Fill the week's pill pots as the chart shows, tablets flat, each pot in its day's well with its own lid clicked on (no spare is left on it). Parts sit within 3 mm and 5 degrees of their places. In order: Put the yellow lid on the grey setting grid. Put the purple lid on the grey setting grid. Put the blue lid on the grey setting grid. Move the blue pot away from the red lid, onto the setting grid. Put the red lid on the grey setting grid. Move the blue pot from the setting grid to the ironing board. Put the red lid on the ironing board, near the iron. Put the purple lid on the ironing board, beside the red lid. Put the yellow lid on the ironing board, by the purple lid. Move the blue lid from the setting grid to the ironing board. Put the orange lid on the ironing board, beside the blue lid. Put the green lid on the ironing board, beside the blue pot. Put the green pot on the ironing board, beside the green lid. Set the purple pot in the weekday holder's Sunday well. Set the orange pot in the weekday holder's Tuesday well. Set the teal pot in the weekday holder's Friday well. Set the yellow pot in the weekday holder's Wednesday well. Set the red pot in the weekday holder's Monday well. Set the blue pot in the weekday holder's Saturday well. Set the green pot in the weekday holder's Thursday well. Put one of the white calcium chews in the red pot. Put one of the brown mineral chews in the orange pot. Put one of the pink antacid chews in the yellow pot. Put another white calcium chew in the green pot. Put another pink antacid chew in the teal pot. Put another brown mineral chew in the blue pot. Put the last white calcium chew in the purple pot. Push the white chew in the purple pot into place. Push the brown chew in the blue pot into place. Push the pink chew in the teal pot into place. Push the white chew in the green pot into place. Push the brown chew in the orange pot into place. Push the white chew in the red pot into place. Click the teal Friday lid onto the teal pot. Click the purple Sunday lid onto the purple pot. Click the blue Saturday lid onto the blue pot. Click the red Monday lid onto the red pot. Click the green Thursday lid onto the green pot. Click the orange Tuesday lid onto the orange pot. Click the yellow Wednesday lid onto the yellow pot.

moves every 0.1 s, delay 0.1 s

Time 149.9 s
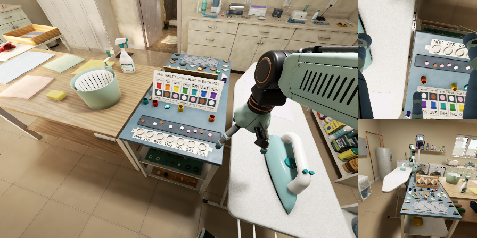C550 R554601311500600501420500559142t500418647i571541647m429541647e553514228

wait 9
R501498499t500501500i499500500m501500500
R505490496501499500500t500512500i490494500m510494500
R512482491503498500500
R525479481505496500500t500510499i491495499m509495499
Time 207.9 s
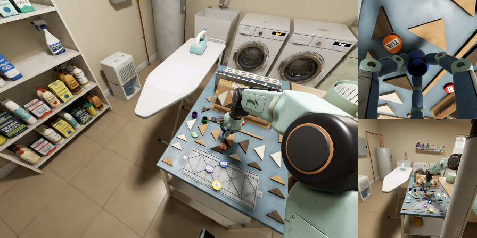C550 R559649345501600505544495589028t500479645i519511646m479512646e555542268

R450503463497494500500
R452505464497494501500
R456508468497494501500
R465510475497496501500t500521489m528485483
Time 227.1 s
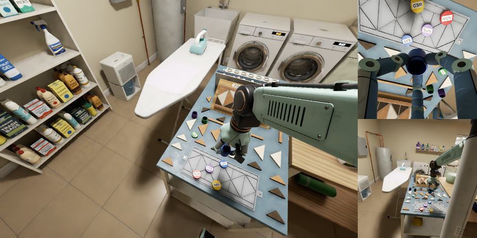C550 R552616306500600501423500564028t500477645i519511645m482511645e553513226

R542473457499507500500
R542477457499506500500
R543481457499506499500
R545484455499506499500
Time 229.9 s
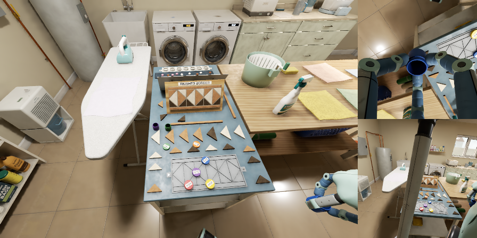C550 R593601263500600500438500579028t500477645i519511645m482511645e545507199

B478525435
B481522443
B483519450
Ri467484478m530480478 B485517457
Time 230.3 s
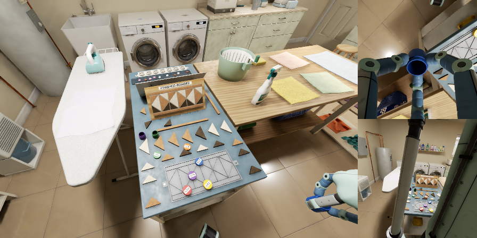C550 R593601263500600500438500579028t500477645i519511645m482511645e545507199

B488513466
B492508478
B496504489
B497502495
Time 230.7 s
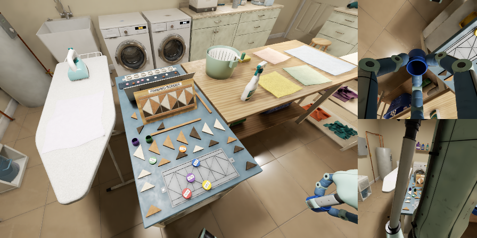C550 R593601263500600500438500579028t500477645i518511645m481510645e545507199

B491503492
B481506483
Ri469483478m532481477 B470510474
B461514466
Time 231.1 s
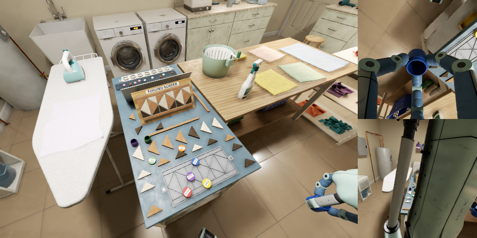C550 R593602263500600500438500579028t500477645i518511645m481510645e544507199

B454517458
B448520452
B444522449
B440523446
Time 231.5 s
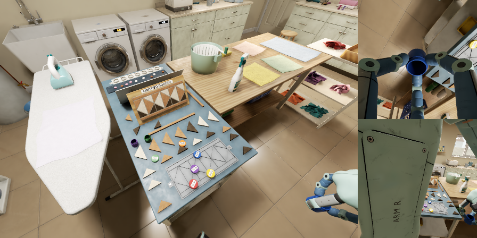C550 R593602263500600500438500579028t500477645i518511645m481511645e544507199

B439523445
B439524444
B441523446
B443522449
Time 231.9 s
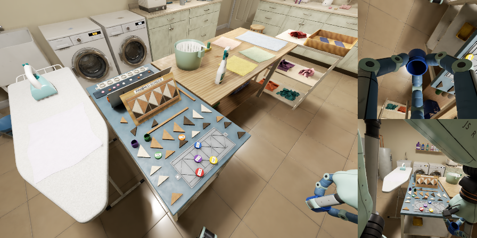C550 R593601263500600500438500579028t500477645i518511645m481511645e545507199

B450519455
B456516460
B463513466
B471510474
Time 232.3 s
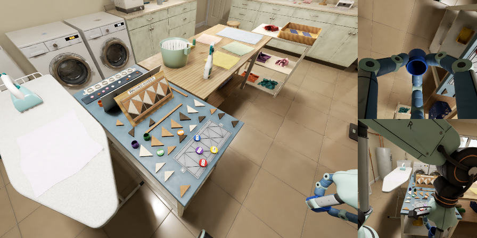C550 R593601263500600500438500579028t500477645i518511645m481511645e545507199

B481507483
Ri469482478m532482477 B491503491
B497502498
B496504502
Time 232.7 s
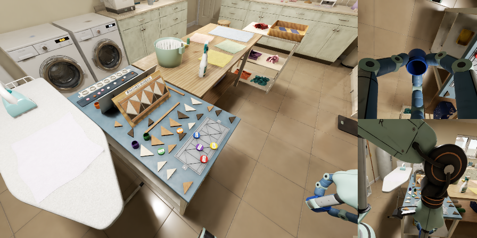C550 R593601263500600500438500579028t500477645i519511645m481511645e545507199

B492509502
B487514502
B483518503
B479521504
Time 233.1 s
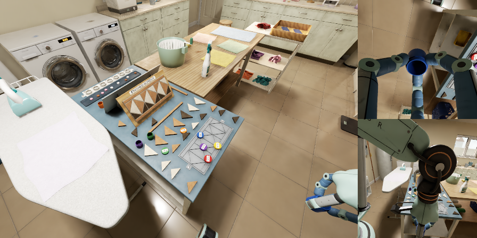C550 R593601263500600500438500579028t500477645i519511645m481511645e545507199

B476524505
B473527506
B470531506
B468533506
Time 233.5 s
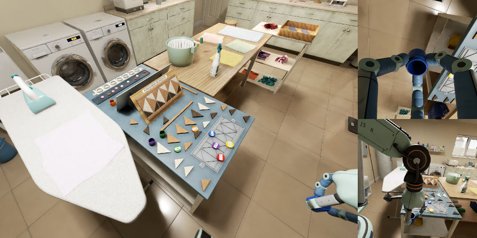C550 R593602263500600500438500579028t500477645i519511645m481511645e544507199

B467534507
B466536508
B465536507
B464537507
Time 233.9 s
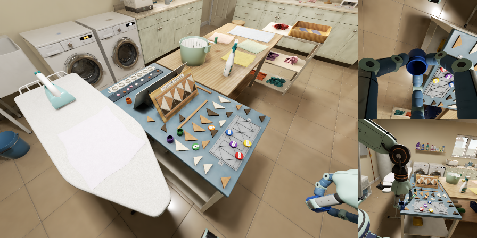C550 R593602263500600500438500579028t500477645i519511645m481511645e545507199

B464537507
B465537508
B466535507
B468533507
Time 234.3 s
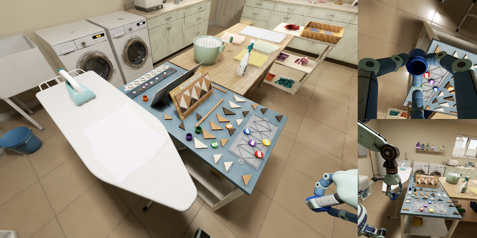C550 R593601263500600500438500579028t500477645i519511645m481511645e545507199

B470532506
B472529506
B475525505
B478522505
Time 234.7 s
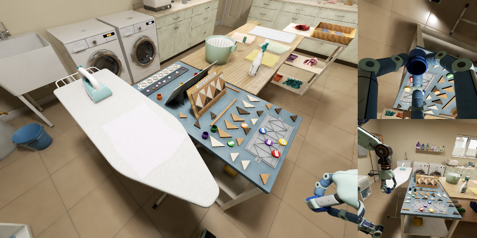C550 R593601263500600500438500579028t500477645i519511645m481511645e545507199

B482519504
B486515503
B490511502
B494507501
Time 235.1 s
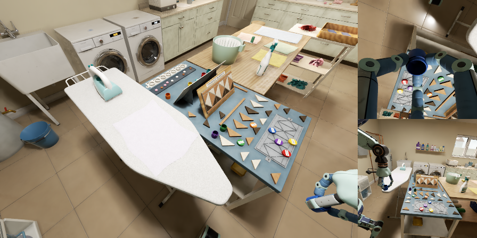C550 R593601263500600500438500579028t500477645i519511645m481511645e545507199

B497503500
hold
hold
hold
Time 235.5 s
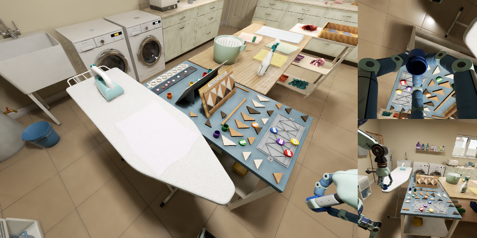C550 R593601263500600500438500579028t500477645i519511645m481511645e545507199

hold
hold
B501502501
B503507504
B505512507
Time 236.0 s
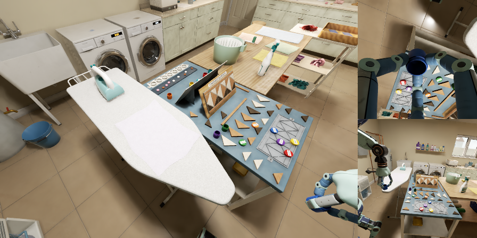C550 R593602263500600500438500579028t500477645i519511645m481511645e545507199

B506517510
B508521512
B510525514
B511528516
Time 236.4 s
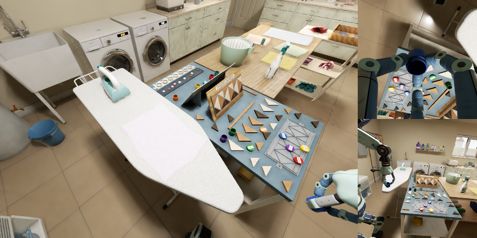C550 R593601263500600500438500579028t500477645i519511645m481511645e545507199

B512532518
B513533518
B513535519
B513536521
